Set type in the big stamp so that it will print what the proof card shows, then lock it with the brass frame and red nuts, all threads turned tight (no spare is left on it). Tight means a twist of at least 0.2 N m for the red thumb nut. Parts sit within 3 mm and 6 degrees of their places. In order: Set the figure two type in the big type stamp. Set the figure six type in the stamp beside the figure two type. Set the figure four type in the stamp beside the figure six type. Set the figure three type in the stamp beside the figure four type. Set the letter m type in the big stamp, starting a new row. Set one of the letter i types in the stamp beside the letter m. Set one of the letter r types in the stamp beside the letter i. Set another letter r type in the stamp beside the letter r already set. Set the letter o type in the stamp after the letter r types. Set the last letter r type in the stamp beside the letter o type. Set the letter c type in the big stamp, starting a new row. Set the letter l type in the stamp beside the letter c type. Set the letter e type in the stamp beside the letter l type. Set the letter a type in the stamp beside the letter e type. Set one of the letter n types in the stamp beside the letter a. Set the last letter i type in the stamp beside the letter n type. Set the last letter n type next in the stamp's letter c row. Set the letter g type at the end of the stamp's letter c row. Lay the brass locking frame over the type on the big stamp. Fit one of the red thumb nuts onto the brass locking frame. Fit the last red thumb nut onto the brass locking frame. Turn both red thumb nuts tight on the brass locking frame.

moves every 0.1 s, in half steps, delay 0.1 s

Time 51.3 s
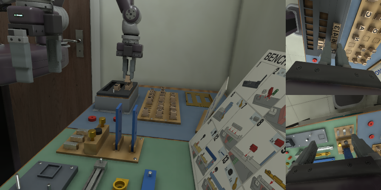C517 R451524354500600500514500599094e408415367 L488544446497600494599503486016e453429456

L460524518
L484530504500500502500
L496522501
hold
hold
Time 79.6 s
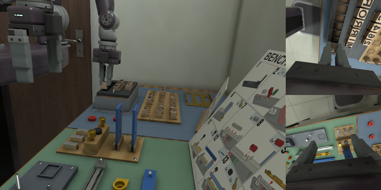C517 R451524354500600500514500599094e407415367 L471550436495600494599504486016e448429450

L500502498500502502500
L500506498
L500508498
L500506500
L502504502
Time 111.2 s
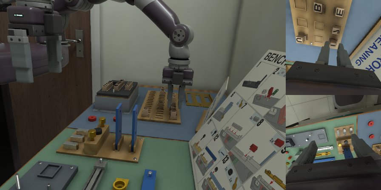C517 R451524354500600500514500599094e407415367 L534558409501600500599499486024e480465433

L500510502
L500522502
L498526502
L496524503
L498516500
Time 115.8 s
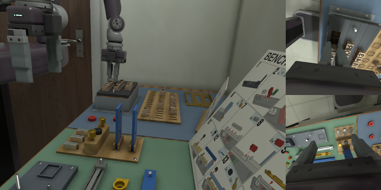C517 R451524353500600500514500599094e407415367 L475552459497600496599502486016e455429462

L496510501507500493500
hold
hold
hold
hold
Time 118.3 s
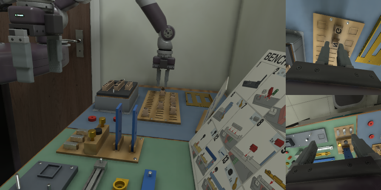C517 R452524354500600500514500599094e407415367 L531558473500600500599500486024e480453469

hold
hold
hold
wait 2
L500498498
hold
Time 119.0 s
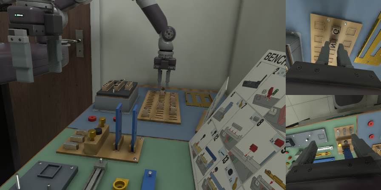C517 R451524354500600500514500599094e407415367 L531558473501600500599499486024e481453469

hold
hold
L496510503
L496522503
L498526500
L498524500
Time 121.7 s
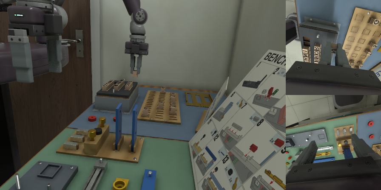C517 R451524354500600500514500599094e408415367 L493544467497600495599502486016e455427467

L409508484497502505500
L434514489497500505500
L463524493
L485530496
L496520499
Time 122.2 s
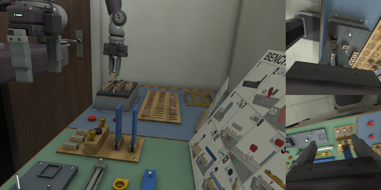C517 R451524354500600500514500599094e407415367 L475548464495600493599504485016e453427466

hold
hold
hold
L498502498
L498504498500498500500
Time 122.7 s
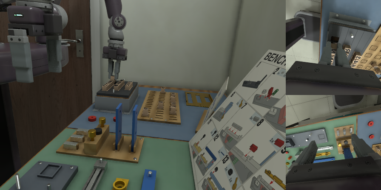C517 R451524354500600500514500599094e407415367 L475550464495600493599504485016e453428466

L498506498
L498506500
L502504502
L505502503502500500500
L503506504505500495500
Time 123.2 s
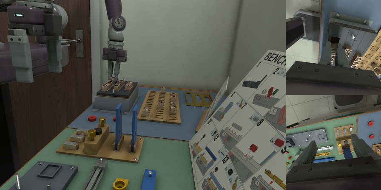C517 R451524354500600500514500599094e407415367 L475551464495600493599504486016e455429466

L498508500507500493500
L496508501509500493500
L496508501507500493500
L498506498
hold
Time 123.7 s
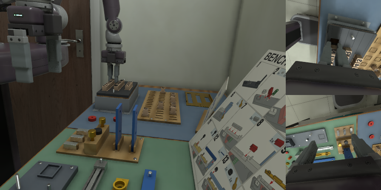C517 R451524354500600500514500599094e407415367 L475554463501600499599499486016e455430464

L498500500500500500500
hold
hold
L498500500500500500510
L498500500500500500508
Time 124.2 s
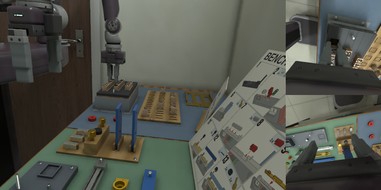C517 R451524354500600500514500599094e407415367 L475554463501600500599499486018e455430464

L498496500
L500480500
L506466501
L538468513
L574478526
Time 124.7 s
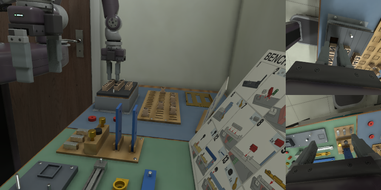C517 R451524354500600500514500599094e407415367 L477549464501600500599499486024e452427464

L593488534
L600496537
L600504537
L598510535
L595520533
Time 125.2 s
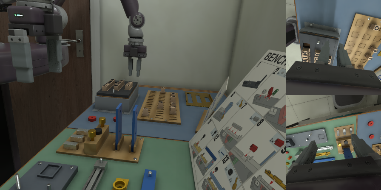C517 R451524354500600500514500599094e407415367 L503547473500600500599500486024e465435470

L595532533
L593538532
L587538531
L566528523499500496500
L544518514
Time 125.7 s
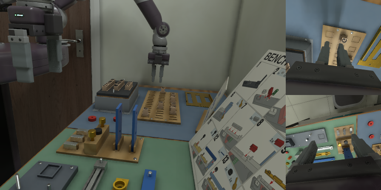C517 R452524354500600500514500599094e407415367 L528556482499600500599500486024e479452475

L521508507
L504502501
hold
hold
L500512498502500500500
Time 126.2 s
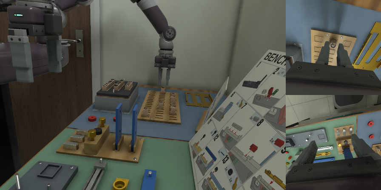C517 R451524354500600500514500599094e407415367 L532558484501600499599499486024e481455475

L500524498
L500528500
L498526500
L498516500
L498506498
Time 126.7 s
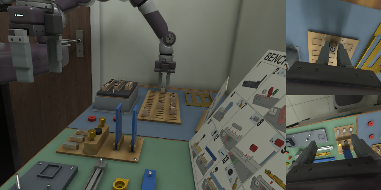C517 R452524354500600500514500599094e407415367 L533565484501600500599499486024e483460475

L498500498
hold
hold
L498498500500500500476
hold
hold
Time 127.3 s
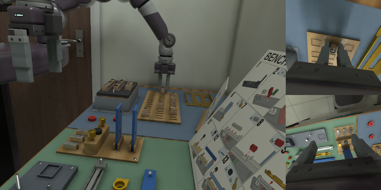C517 R451524354500600500514500599094e407415367 L533565483501600500599499486016e483460475

hold
L500488500
L500472500
L490450497
L473428494
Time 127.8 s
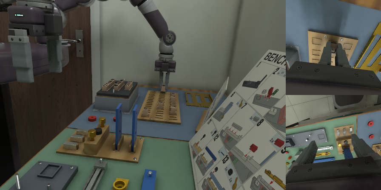C517 R452524354500600500514500599094e407415367 L532560483501600500599499486016e481455475

L446424487498500502500
L418442479
L401458473497502505500
L395466472497502506500
L393476472495500507500
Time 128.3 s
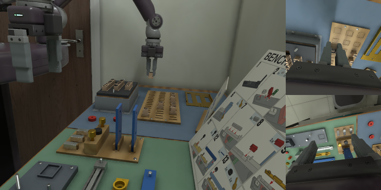C517 R451524354500600500514500599094e407415367 L511545478500600499599500486016e466436472

L393488472
L393494472495500507500
L389498471495500507500
L399504473497500505500
L418510479497500505500
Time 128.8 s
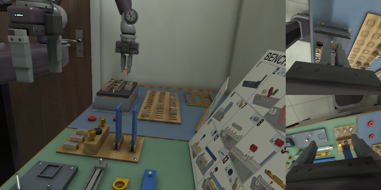C517 R451524354500600500514500599094e408415367 L483544471496600495599503486016e452426469

L446518485
L475528491
L492526497
hold
hold
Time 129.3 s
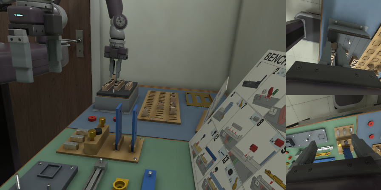C517 R452524354500600500514500599094e407415367 L476550468495600493599504486016e453428469

hold
L497504496
L497508496
L497506496
L500504498
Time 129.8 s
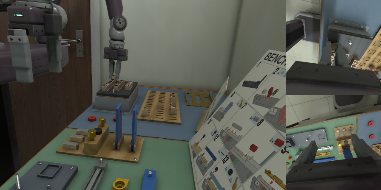C517 R451524354500600500514500599094e407415367 L475551468495600494599504486016e454429469

L502504502
L505502505
L503506504505500495500
L498508500509500493500
L498508500509500493500
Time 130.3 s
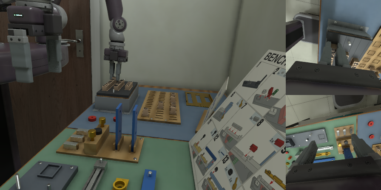C517 R451524354500600500514500599094e407415367 L476553468498600497599502486016e455430468

L496508499505500493500
hold
hold
L498500500
L498500500502500500500
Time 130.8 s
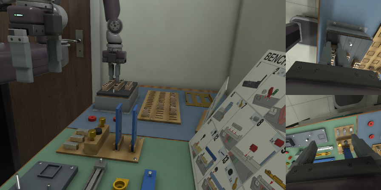C517 R451524354500600500514500599094e407415367 L476554468501600499599499486016e455430467

hold
hold
R508502515498494500500 L498500500500500500510
R518506532498484500500e523496503 L498498500500500500508
R534510554498472500500 L500482500
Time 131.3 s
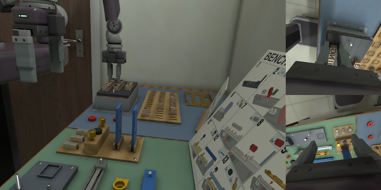C517 R454525357500600499508501600094e410415368 L476554468501600500599499486024e455430467

R546514572498462498500 L506466499500494500500
R552518582498456498500 L528468496500462500500
R552518586496454499500 L554478495500424500500
R554518587498454498500 L572488494498400500500
R556518587498454498500 L578496493498392500500
